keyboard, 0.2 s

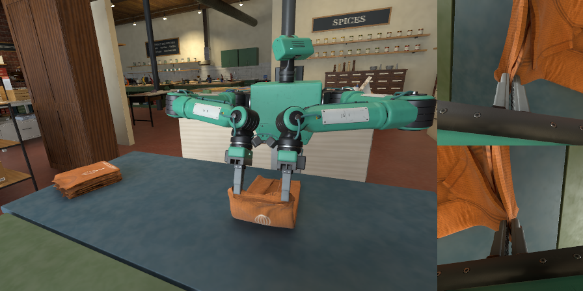R 39 330 601, -14 92 -37, -32 -40 -86, 6. L 164 331 555, -14 92 -37, 32 40 86, 4. Base. Camera 459, -2 30 95, 100 5 0

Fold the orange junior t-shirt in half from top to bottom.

R> d1 r1 w1 x1 L> d1 r1 w1 x1 B -45 1 0.0
